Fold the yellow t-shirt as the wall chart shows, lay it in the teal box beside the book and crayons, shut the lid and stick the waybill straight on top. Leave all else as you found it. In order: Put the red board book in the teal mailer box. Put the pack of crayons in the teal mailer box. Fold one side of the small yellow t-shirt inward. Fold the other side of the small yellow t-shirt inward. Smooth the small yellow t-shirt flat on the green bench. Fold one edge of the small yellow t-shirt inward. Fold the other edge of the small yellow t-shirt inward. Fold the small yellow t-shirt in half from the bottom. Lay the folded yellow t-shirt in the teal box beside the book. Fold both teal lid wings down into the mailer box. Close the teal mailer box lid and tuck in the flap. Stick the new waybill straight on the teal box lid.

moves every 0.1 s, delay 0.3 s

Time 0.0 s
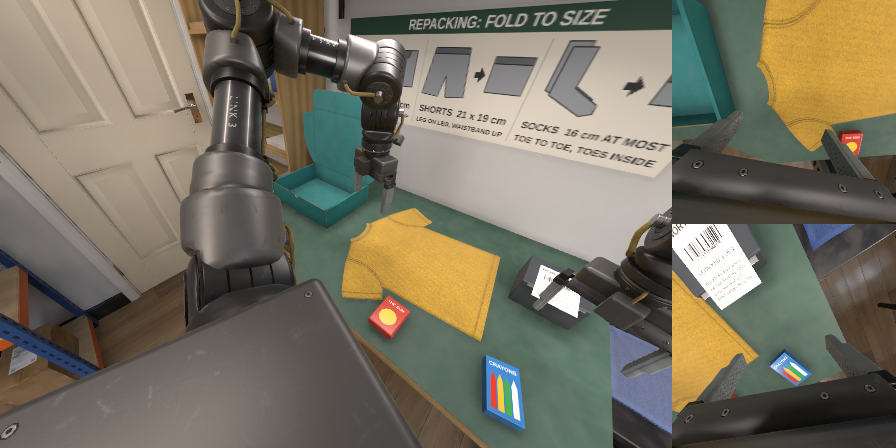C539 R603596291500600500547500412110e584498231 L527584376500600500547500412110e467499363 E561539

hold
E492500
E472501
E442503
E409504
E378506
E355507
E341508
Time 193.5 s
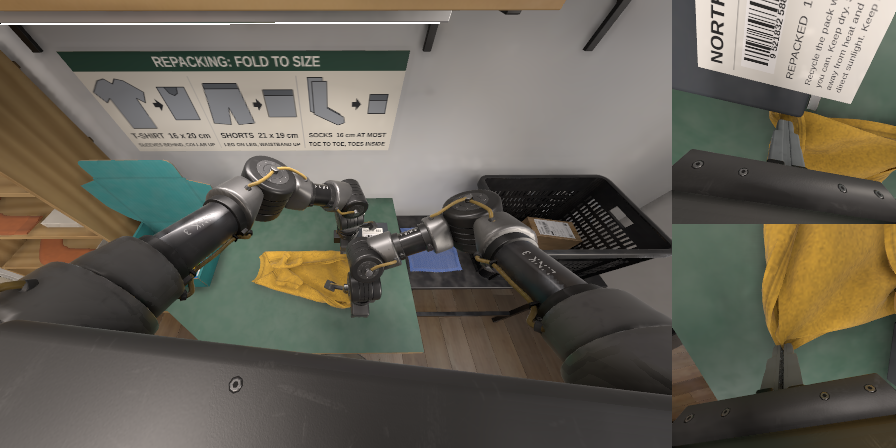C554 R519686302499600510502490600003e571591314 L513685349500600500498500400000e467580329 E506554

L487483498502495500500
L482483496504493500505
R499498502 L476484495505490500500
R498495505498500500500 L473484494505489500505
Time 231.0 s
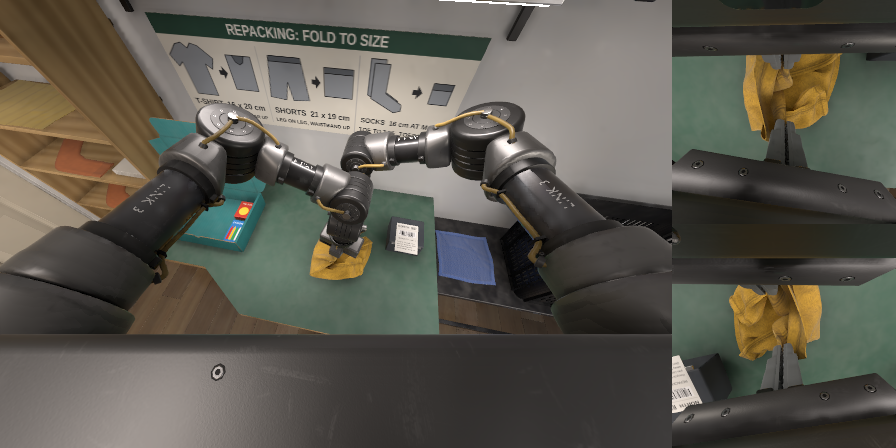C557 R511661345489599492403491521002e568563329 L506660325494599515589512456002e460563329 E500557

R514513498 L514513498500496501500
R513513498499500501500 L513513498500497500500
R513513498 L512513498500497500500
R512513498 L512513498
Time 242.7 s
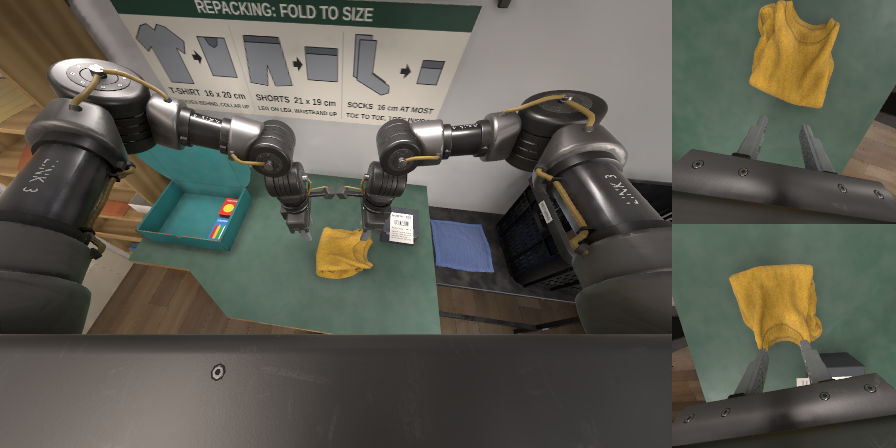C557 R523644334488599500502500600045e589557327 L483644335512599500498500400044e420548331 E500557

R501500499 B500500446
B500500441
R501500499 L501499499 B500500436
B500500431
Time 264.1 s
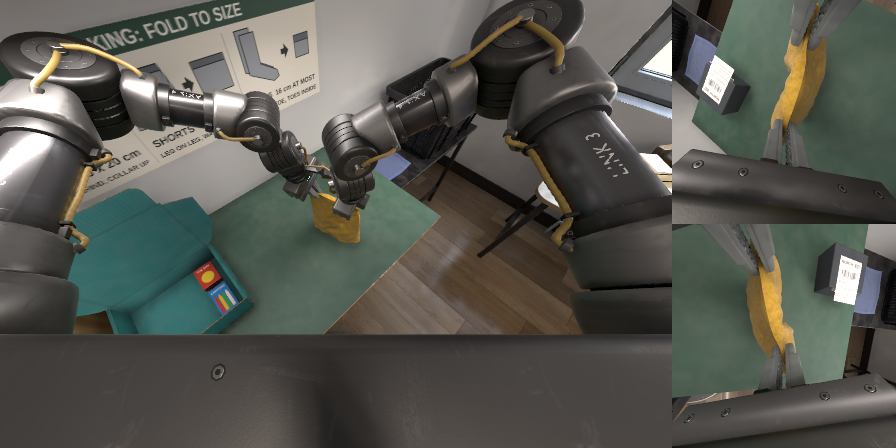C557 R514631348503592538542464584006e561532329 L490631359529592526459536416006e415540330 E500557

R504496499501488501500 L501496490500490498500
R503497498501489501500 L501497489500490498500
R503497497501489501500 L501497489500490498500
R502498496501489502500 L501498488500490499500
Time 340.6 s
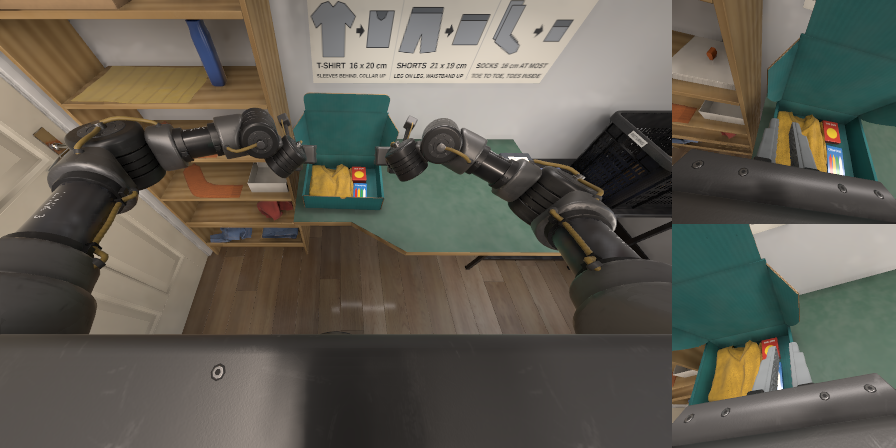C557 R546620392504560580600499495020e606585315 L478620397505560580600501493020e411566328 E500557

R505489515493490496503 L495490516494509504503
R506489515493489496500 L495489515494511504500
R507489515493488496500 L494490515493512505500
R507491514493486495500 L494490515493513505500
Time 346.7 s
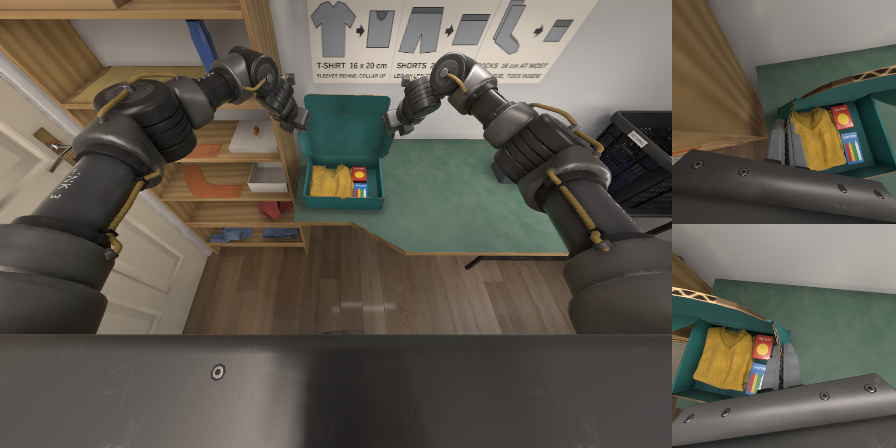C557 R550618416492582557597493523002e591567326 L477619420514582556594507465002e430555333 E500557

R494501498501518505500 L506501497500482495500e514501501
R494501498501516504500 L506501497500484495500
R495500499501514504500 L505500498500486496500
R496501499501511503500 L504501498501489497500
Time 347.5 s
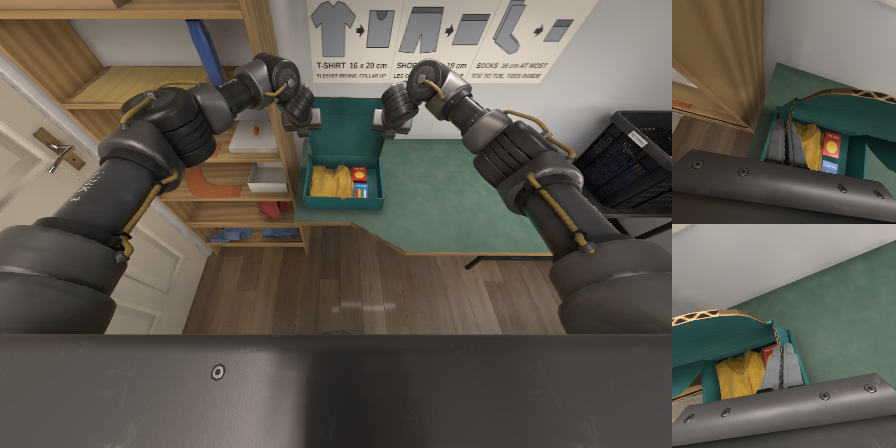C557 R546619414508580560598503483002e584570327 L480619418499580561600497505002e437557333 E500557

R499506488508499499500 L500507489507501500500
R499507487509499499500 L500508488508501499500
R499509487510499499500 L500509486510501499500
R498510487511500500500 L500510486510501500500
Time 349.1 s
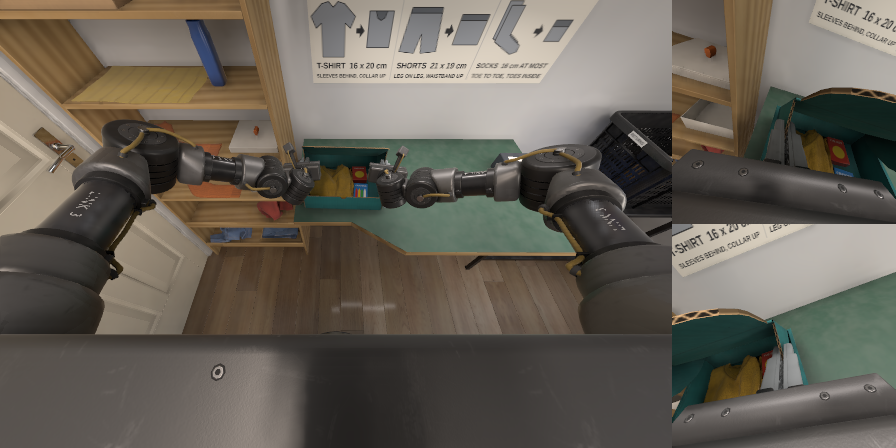C557 R545635396509537592599507487002e603575319 L479635401502537593600493500002e418568329 E500557

R498513496508500499500e473511504 L500513494508501501500e522509501
R498511497507500499500e482524497 L501512495507501500500e515516499
R499510497506500499500e491535492 L503512496505501500500e505528493
R499507497505500499500e496536489 L502509497504500500500e495536490
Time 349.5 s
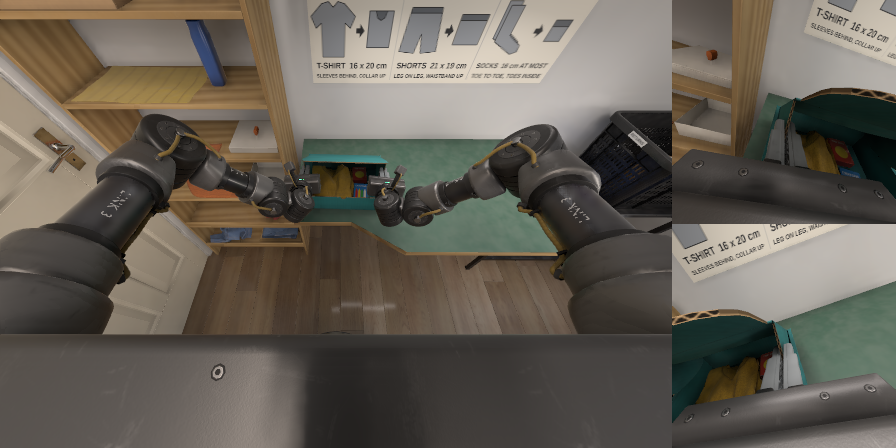C557 R545641393509524597599507489002e590571325 L478641398503524597600494498002e428568331 E500557

R499504498e498525491 L500505498503501500500e493529491
R498501500501500499500
hold
hold
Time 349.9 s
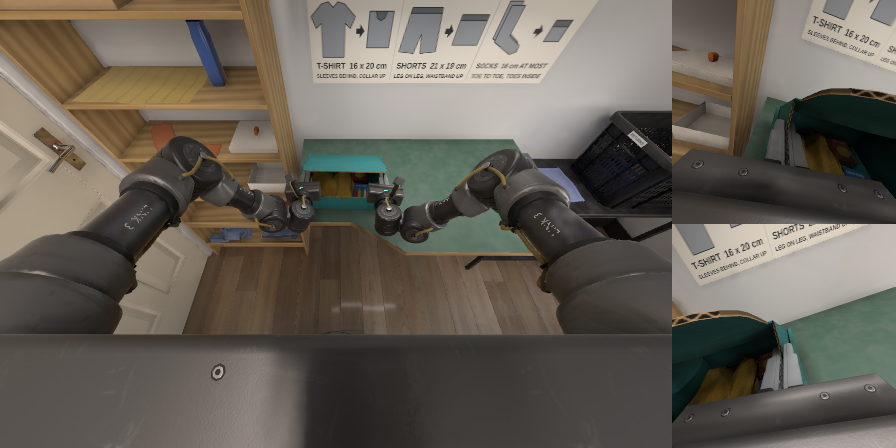C557 R545644392509516598599507490002e585581323 L478644396503516599600494498002e431577329 E500557

hold
R500499501500500500510
R500499501500500500506
hold
hold
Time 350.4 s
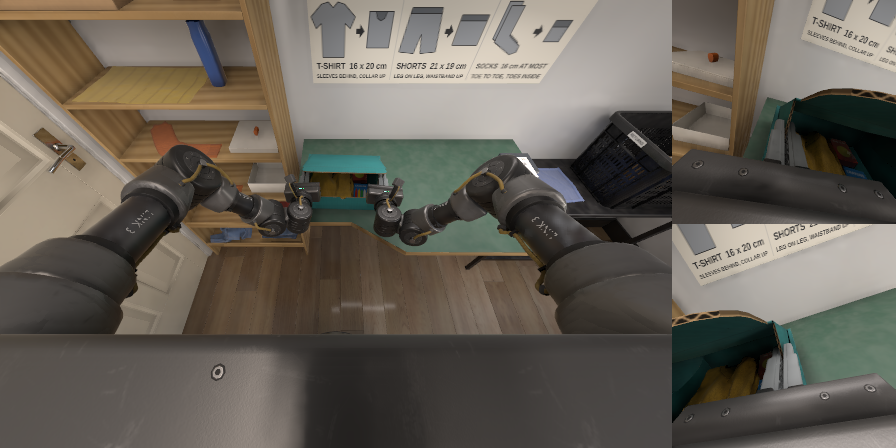C557 R545645392509516598599507490002e585584322 L478645396503515599600494497002e430580328 E500557

R499500500
hold
R499500500500500500505
hold
R500500500
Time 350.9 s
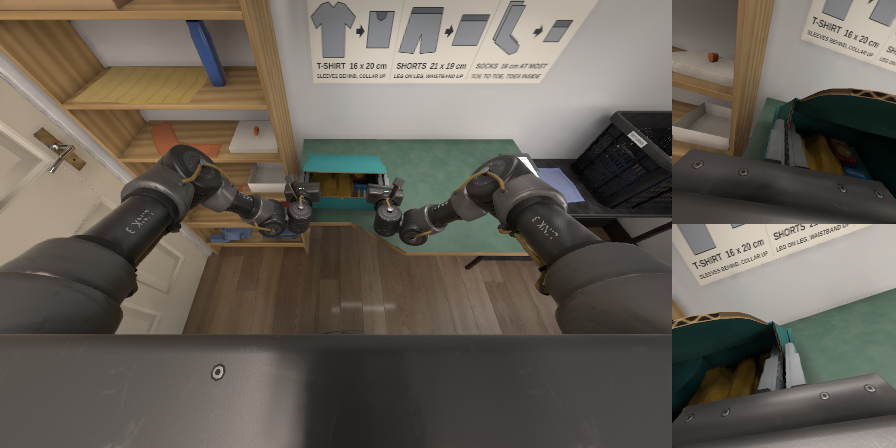C557 R545645392509516598599507490007e586584322 L478645396503515599600494497002e430580328 E500557

hold
R500500498
R499499494e496503500
R498498489e495508498
R498498484e495512496
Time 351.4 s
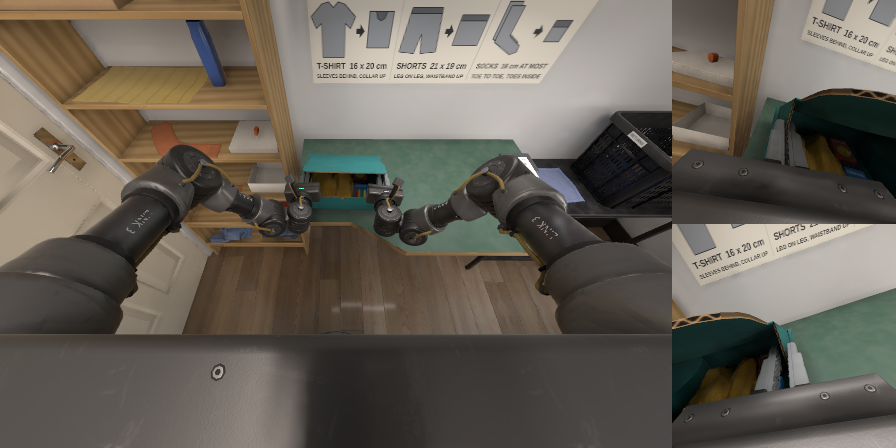C557 R545645392509516598599506490012e586584322 L478645396504515599600494497002e430580328 E500557

R498498483500500500503e495514495
R499498485e494513495
R500498490500500499503e497510496 L500500500
R501498494500499499500
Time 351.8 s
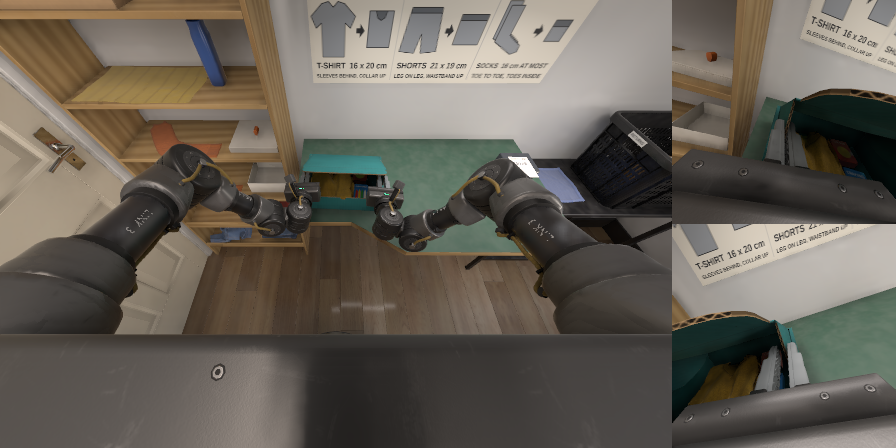C557 R545644388509516598599506490012e585586321 L478644396505516599600494496002e430580328 E500557

R504498498500497497503
R507498499501495496500e514498498
R510498499501492493503e522497496
R512498498500491492500e529496494
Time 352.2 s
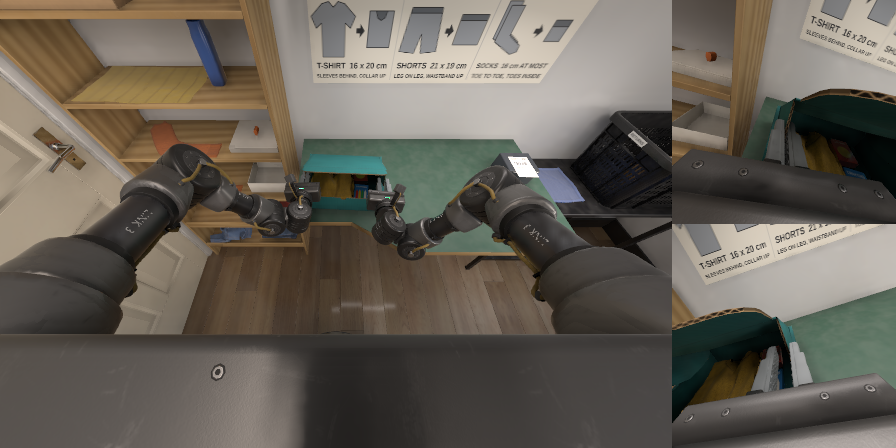C557 R545643384508516598599505491020e584589320 L478644396505516599600494496002e430580328 E500557

R513498499500489490504e534492494
R514498499500487489500e537489493
R515498500500486488503e538486492
R515498499499486487500e537484491
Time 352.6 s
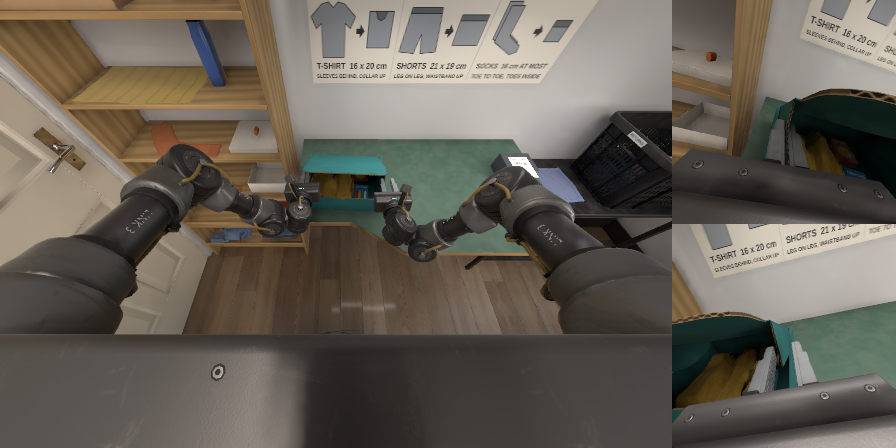C557 R548643384500516599600496501027e591588319 L478645396505516599600494496002e430580328 E500557

R514499499499485486503e536483490
R513499499500485486500e534483489
R512499499500485486503e531483489
R511499500500486487500e526485490
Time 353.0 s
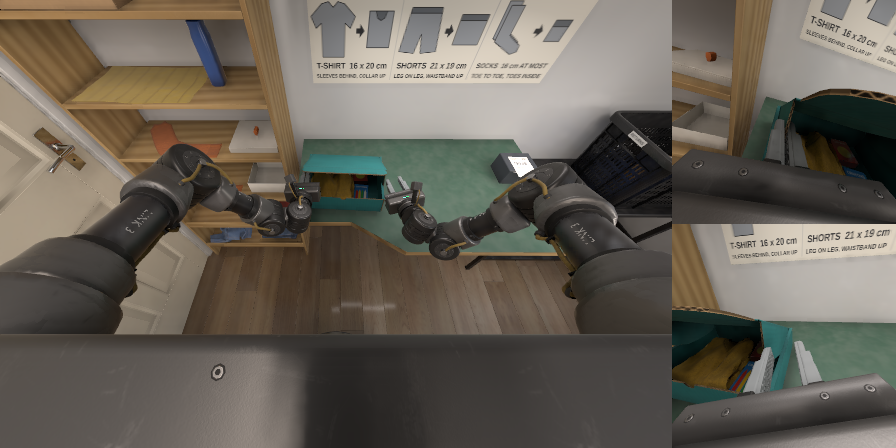C557 R554642383483519597595478521033e608582314 L478644396505516599600494496002e429580328 E500557

R509499500500486487504e524485490
R506500499500487487500e520488491
R503500500501488488506e516490492
R501500500501489488500e514493492
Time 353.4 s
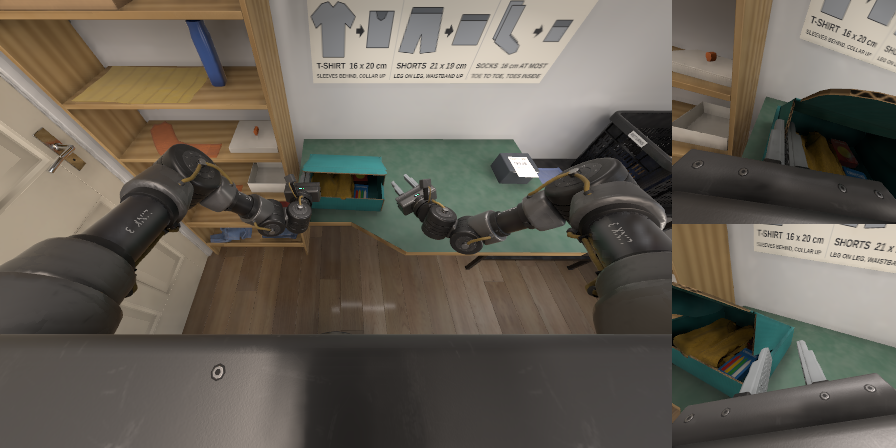C557 R558641383470522593586463536040e616577311 L478644396505516599600494496002e429580328 E500557

R500500501502490489506e511496493
R499500502503490489500e510497493
R498500503503489489506e507498495
R497500504504489489500e507497495 L500500500500499500500
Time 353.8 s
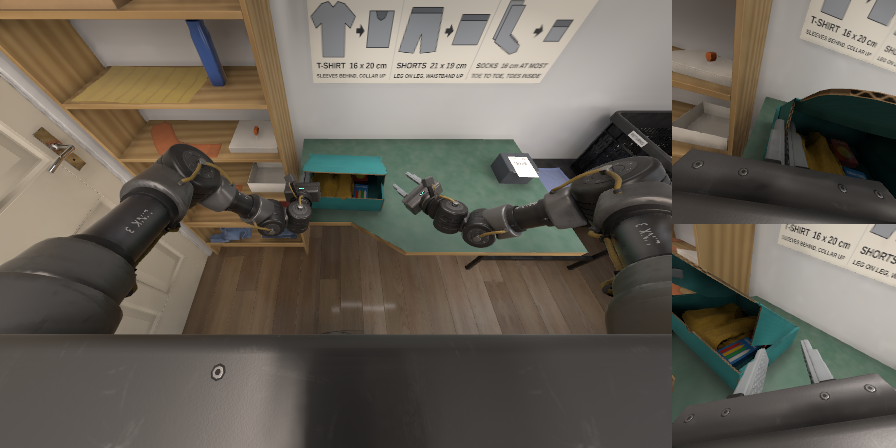C557 R560641383460527587572450548052e623574308 L478644396505516599600494496002e429580328 E500557

R497500504504489489506e505499496
R495500504505489489500e504502496
R495500505505488489506e503501497
R494501505505488490500e501502499
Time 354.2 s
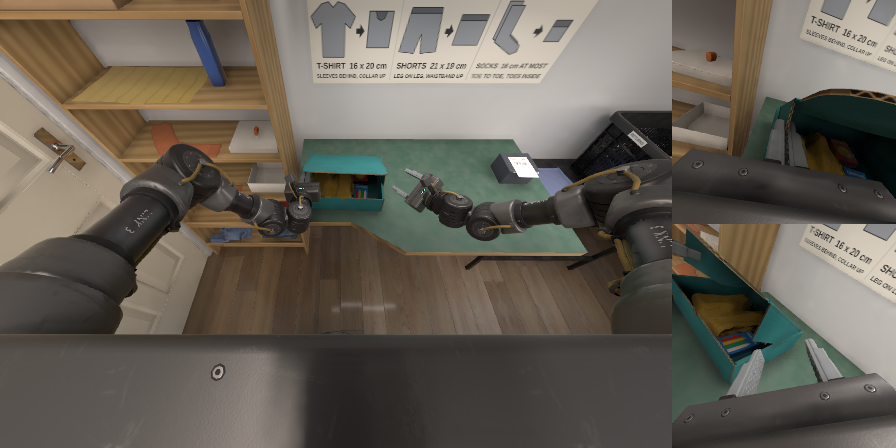C557 R559642384451530582554437556064e627573305 L478644396504516599600494497002e429580328 E500557

R494501506506488490506e500503499
R492501506506488490500e498503501
R491501506507488489506e497503501
R490500507507488489500e495503503
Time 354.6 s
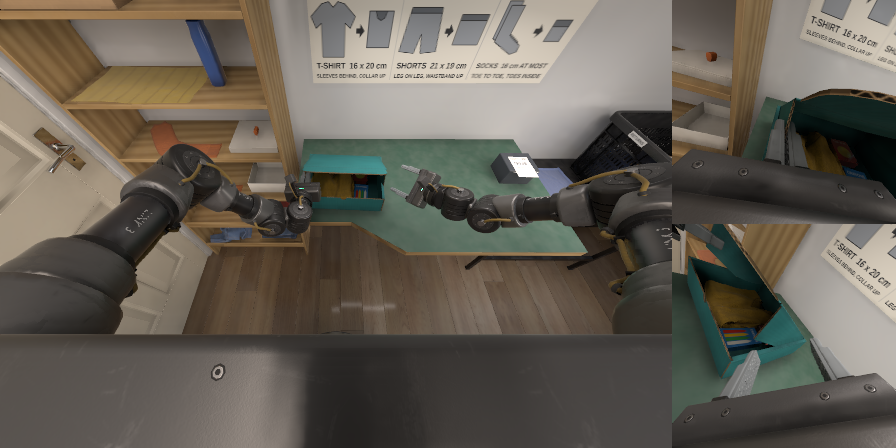C557 R556642386443532576535426558076e627573304 L478644396504516599600494497002e429580328 E500557

R489501507507488489506e493501505
R488501507507488490500e491501507
R489501506506491492500e492501506
R494500504503495495500
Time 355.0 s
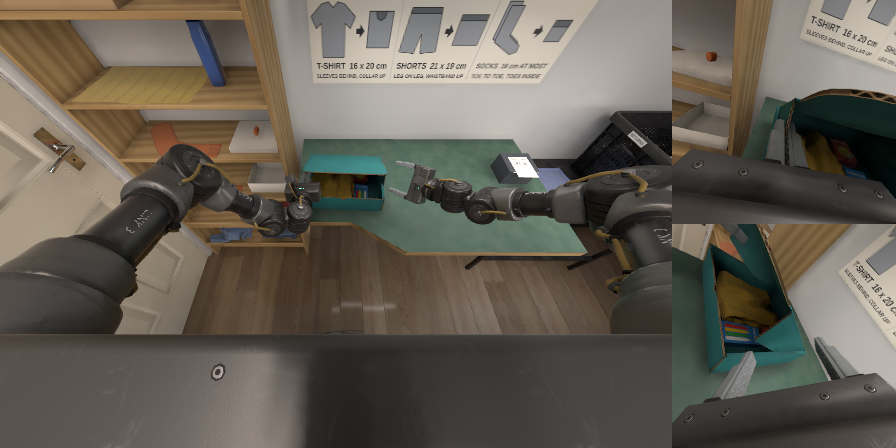C557 R553642389436535569515418555088e626575305 L478645396504516599600494497002e430580328 E500557

hold
R500499500500500500500
hold
R499501500500500500497
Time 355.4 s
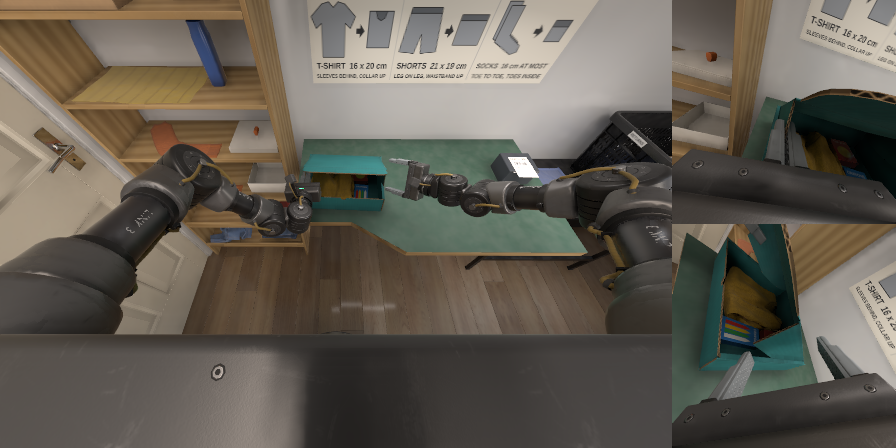C557 R550643391433536565504414551088e624575307 L479645396504516599600494497002e430580328 E500557

R496502502500500500497
R493503504
R490504506
R490504506
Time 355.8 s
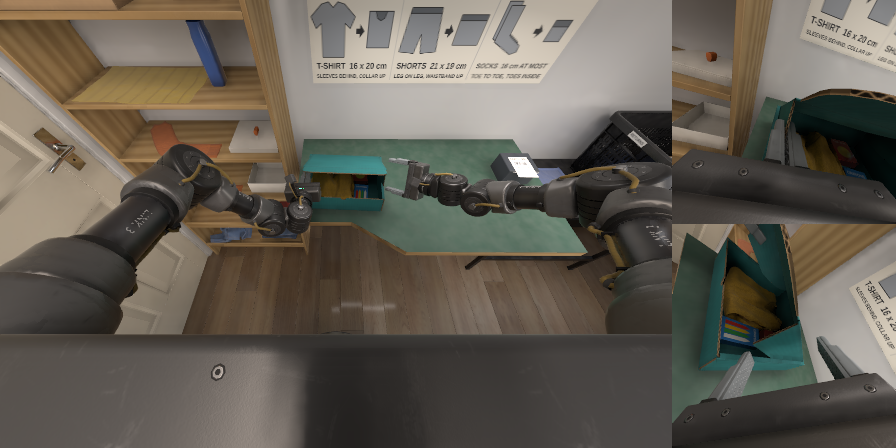C557 R550643391433536565504414551085e623575307 L478645396504516599600494497002e429580328 E500557

R491504506
R491503506500500500496
R492503506
R492504507
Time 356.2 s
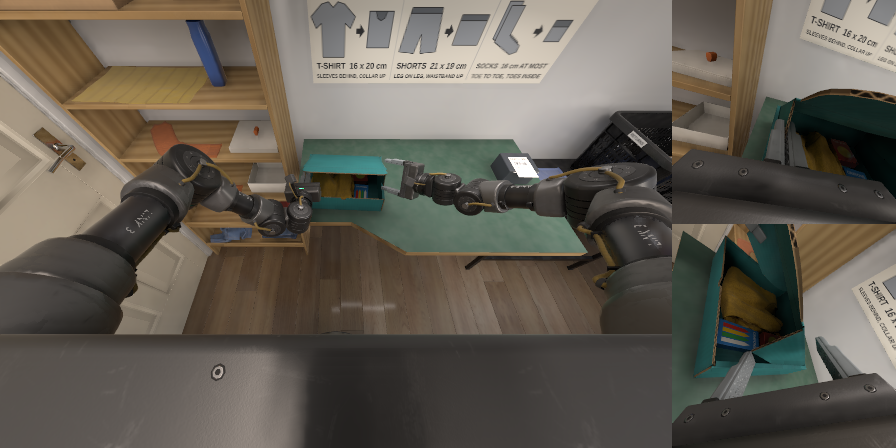C557 R547644393433536565504414551085e620576309 L478645396504516599600494497002e430580328 E500557

R492504507
R492504507500501500497
R494503506
R495502504
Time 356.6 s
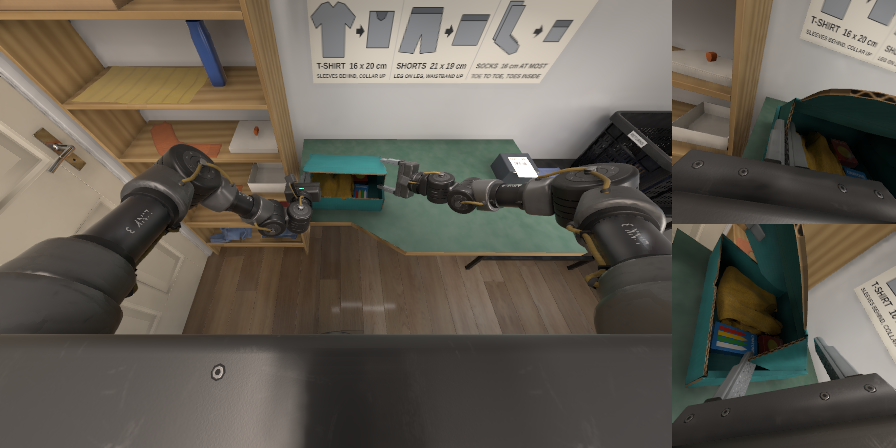C557 R543646395433536565504414551081e617578311 L478645396504516599600494497002e430580328 E500557

R498501502
hold
hold
R500500500500500500496
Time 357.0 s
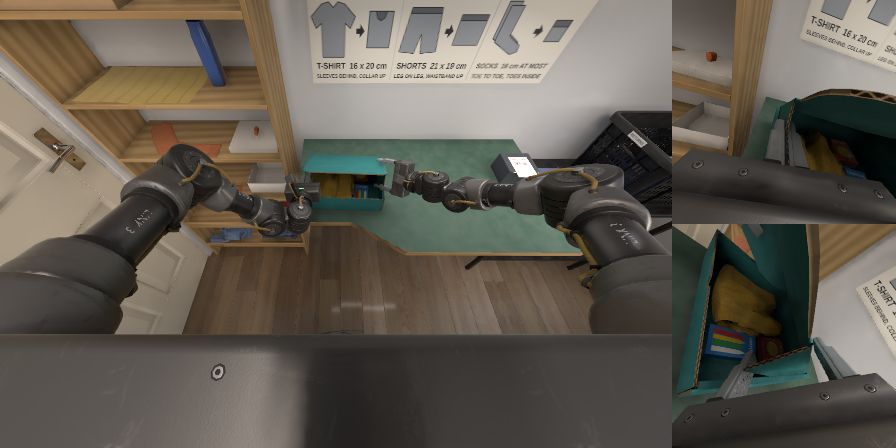C557 R541647397434536566504414551078e614580312 L478645396504516599600494497002e430580328 E500557

hold
R500500500500500500496
hold
hold
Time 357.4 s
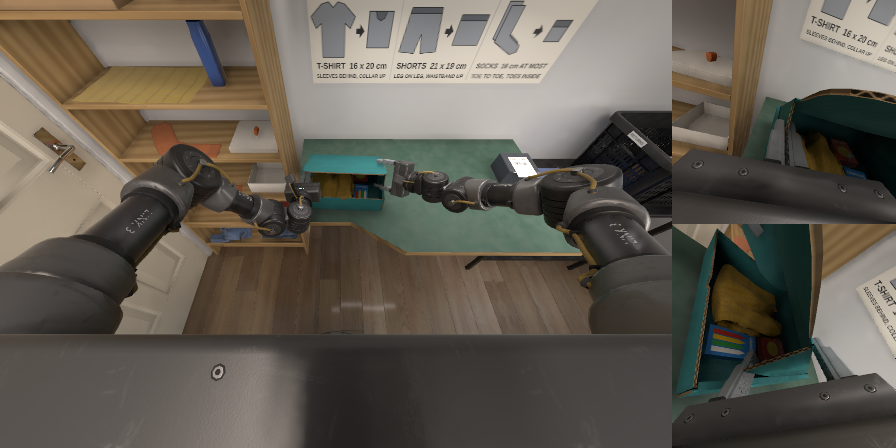C557 R541647398434536566504414551074e614580312 L478645396504516599600494497002e430580328 E500557

hold
L499501500500499500510
L499501500500499500506
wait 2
L501499500500500500505
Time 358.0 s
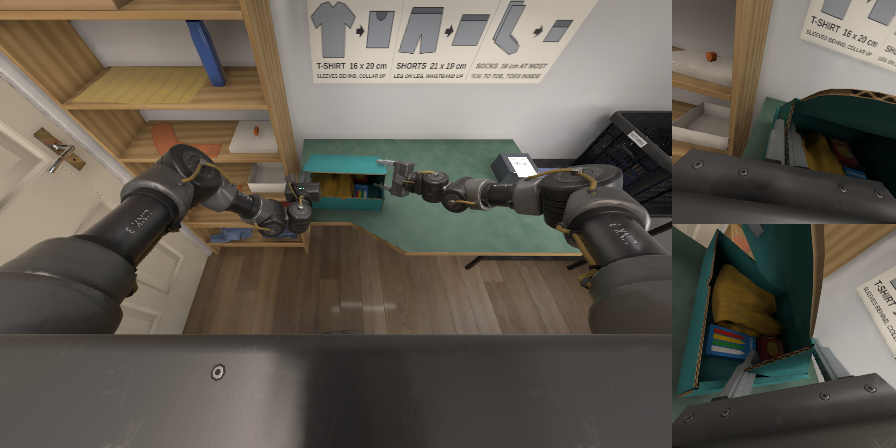C557 R541647398434536566504414551071e614580312 L478645396504516599600494497011e429580328 E500557

hold
hold
L500500500
L500500499
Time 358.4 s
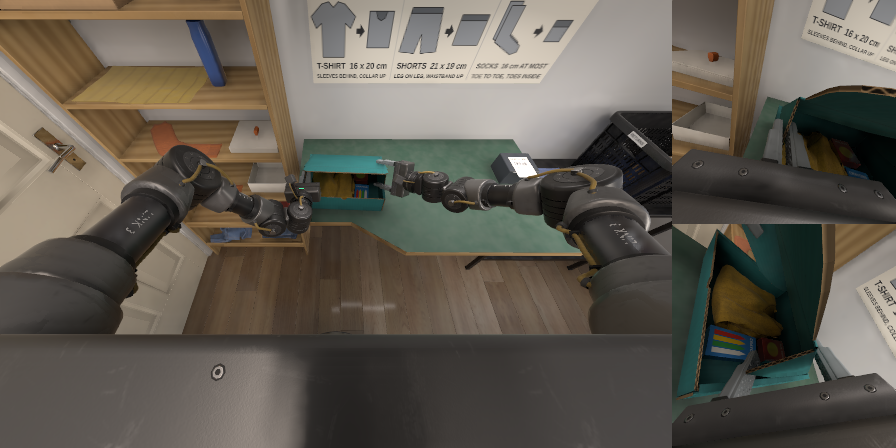C557 R541647397434536566504414551071e614580312 L478645396503516599600494497010e430580328 E500557

L500500495
L500499490e499502499
L500498484e498509497
L499497481e497516494
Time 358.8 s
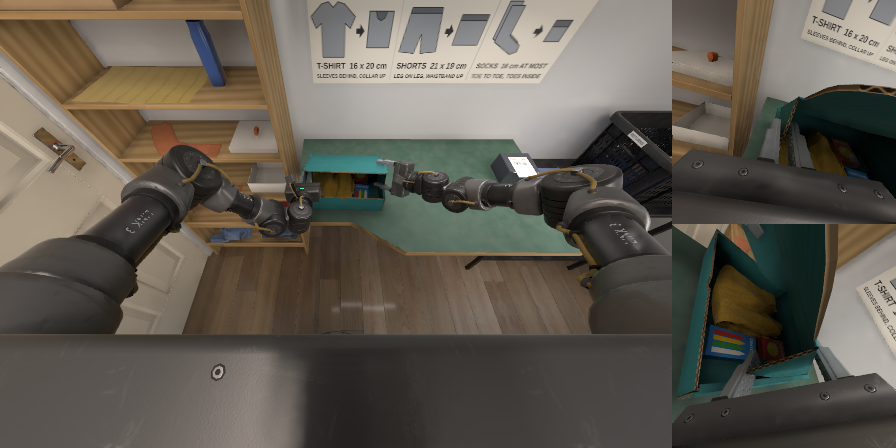C557 R541647397434536566504414551071e614580312 L478645396504516599600494497011e430580328 E500557

L499497482e499516494
L498496486500500500500e498512495
L496496491499500500500e493505497
L492495495497501501500e484499498
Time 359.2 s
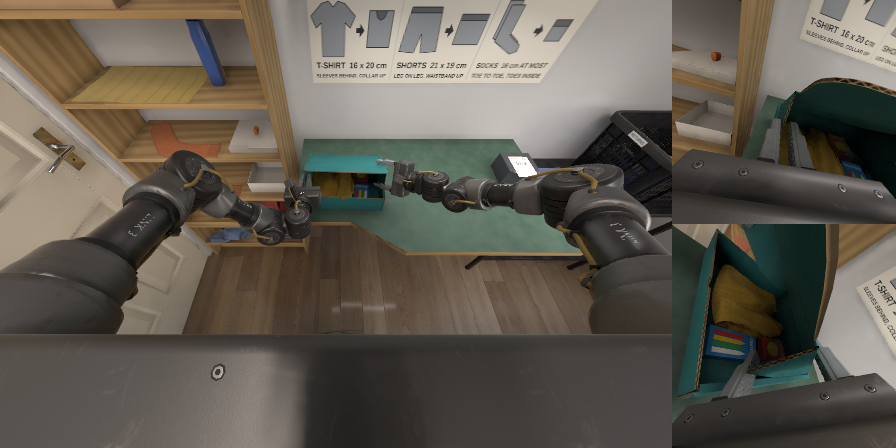C557 R541647397434536566504414551071e614580312 L478644390504516599600494497011e429583327 E500557

L488494498494502502500e469495497
L485492499491502503500e457494494
L483491499489502503500e448495489
L484489499488502503500
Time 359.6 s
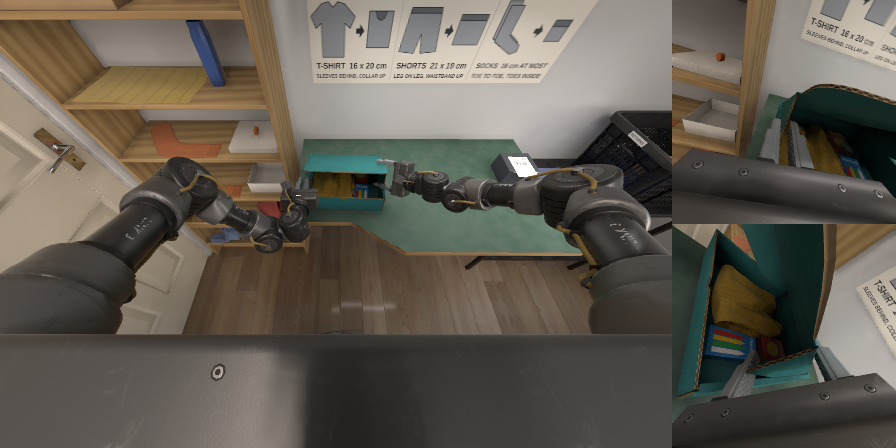C557 R541647397434536566504414551071e613580312 L476642387504519598600495497011e426585325 E500557

L488489499488502503500
L493487500488502502503
L497486500488502501500
L500482501488501501504e479526476
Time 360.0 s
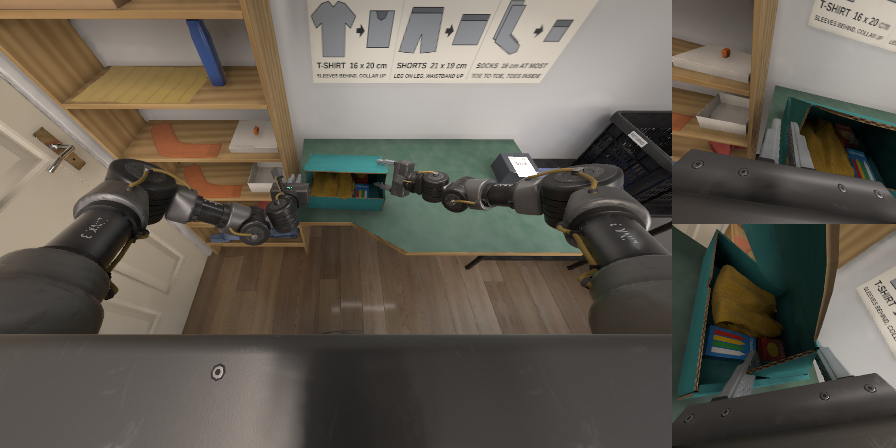C557 R541647397434536566504414551071e614580312 L470638387505535594600499495011e404583321 E500557

L502481502488501501500e494530480
L503479504489501501500e510535484
L503479505489500501500e526540488
L503479505489500501500e545544491
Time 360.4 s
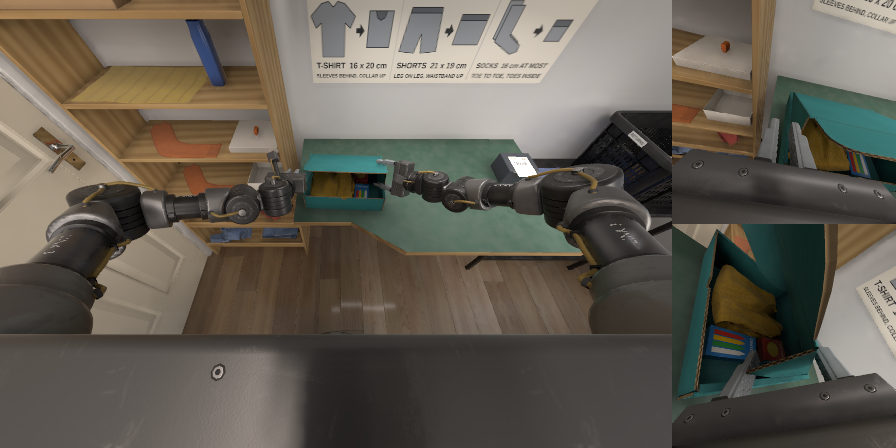C557 R541647398434536566504414551071e614580312 L470632387506549587600500493015e395592312 E500557

L502480505488499501505e562540497
L503482504488499501500e578536500
L505485503489500501505e591527500
L509488502491500501500e592520495
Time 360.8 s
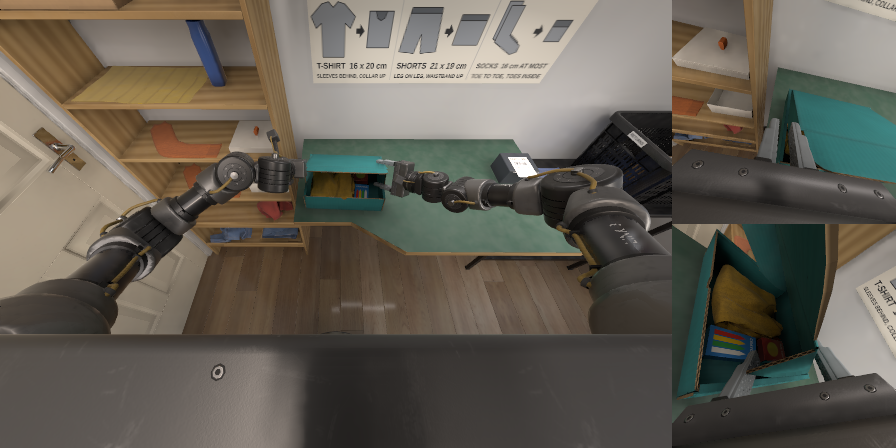C557 R541647397434536566504414551071e614580312 L471625388506560580600500493020e403603309 E500557

L511494499491500501507e587513491
L514498496490499501500e571504490
L517499494490500501505e554498493
L521496494491500501500e539494497
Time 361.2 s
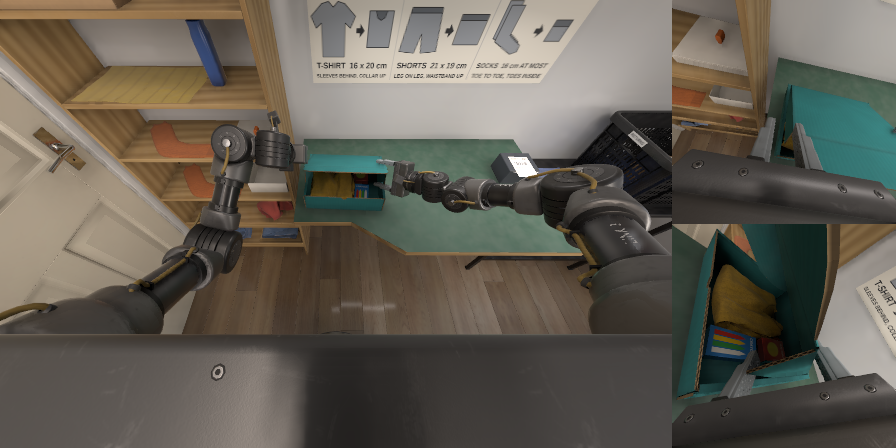C557 R541647397434536566504414551071e614580312 L473620389505572570600499493032e442616306 E500557

L524496494492500501507e529494499
L527496493493500501500e523494500
L527496493494500501500e516495499
L519497495e504500498
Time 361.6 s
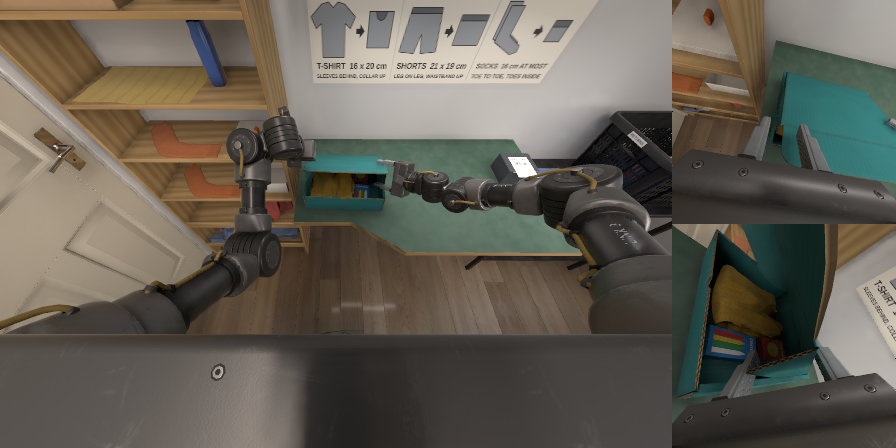C557 R541647397434536566504414551071e614580312 L479620387505579561600499493043e457615304 E500557

L508499498e492506498
Le486509497
L499500500e485509497
Le486507497
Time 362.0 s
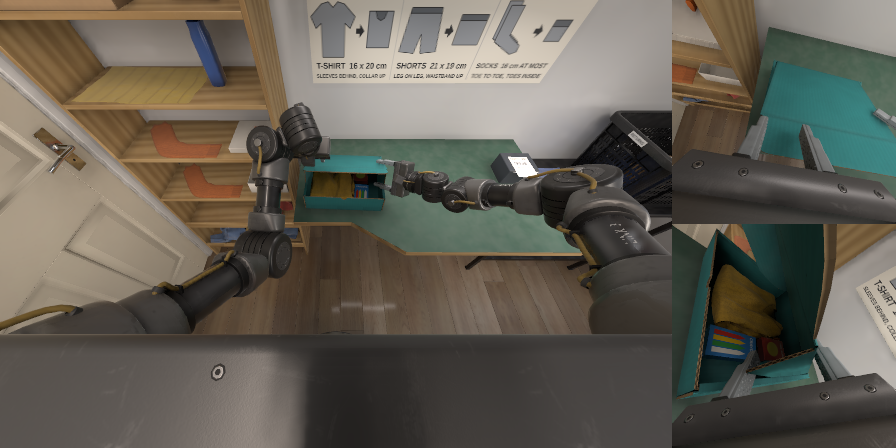C557 R541647398434536566504414551071e613580312 L487619385504583555600500493044e463614303 E500557

Le486506498
Le486505499
Le486504499
Le487503500
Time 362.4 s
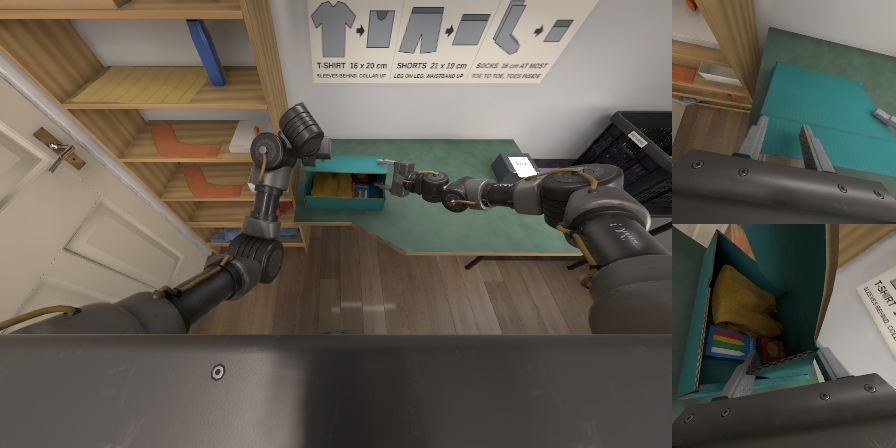C557 R541647397434536566504414551071e614580312 L488619385504583555600500493044e458617302 E500557

Le488502501
R500500500 L506500498499500500506
L518499494497500500500
L522499493
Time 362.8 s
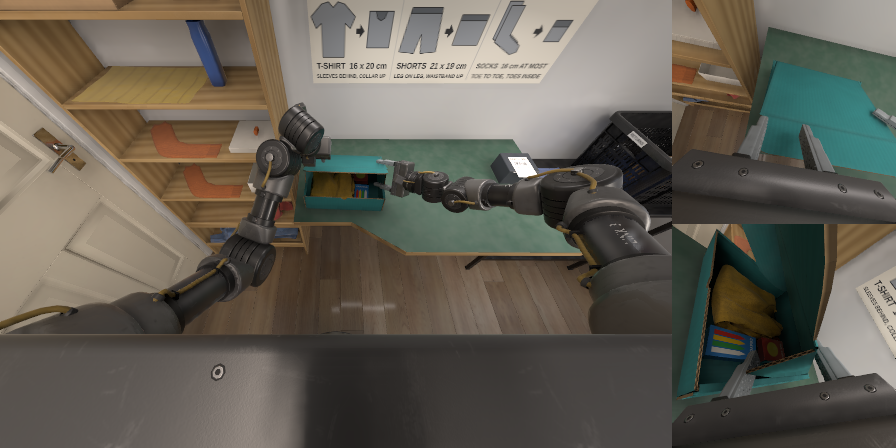C557 R541647397434536566504414551071e614580312 L488619385504583555600500493044e453618301 E500557

L515499495
L505500498
hold
hold
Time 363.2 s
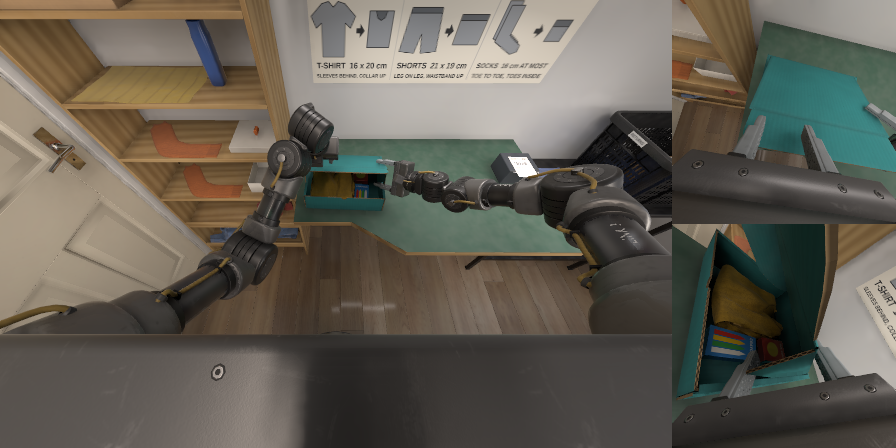C557 R541647398434536566504414551071e613580312 L493619383504585553600500493050e454617302 E500557

hold
hold
L503505497499500500506
L506510494500500500509
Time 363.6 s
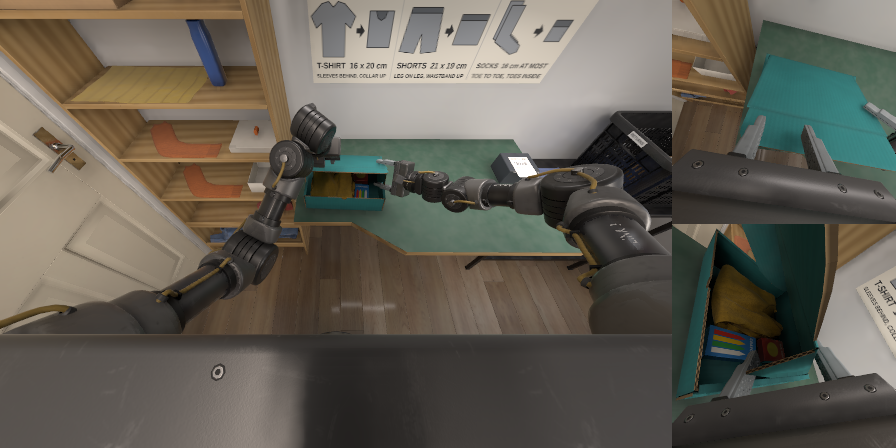C557 R541647398434536566504414551071e614580312 L494619383504585553600500493050e454617303 E500557

L506512492
L504511492502500500500
L502509493502500500500
L501508494503500500500
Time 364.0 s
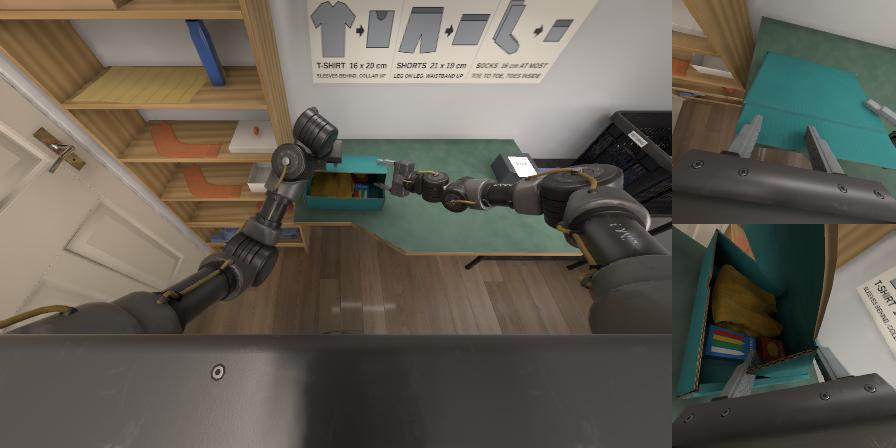C557 R541647398434536566504414551071e614580312 L495621381504585553600500493059e454618302 E500557

L500506496504500500500
L499508496504500500500
L499509496504500500500
L499511496504500500500
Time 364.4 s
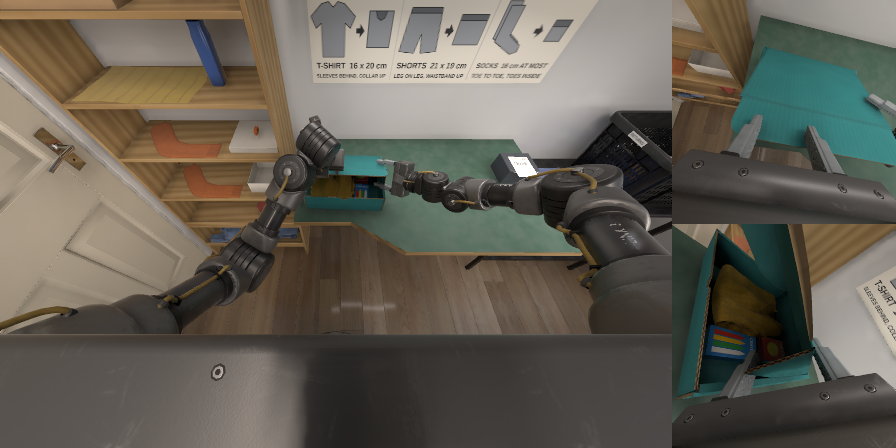C557 R541647397434536566504414551071e613580312 L496625379504582557600500493059e450621299 E500557

L500512497504500500500
L500513498505500500500
L500514499505500500500
L499515499505500500500
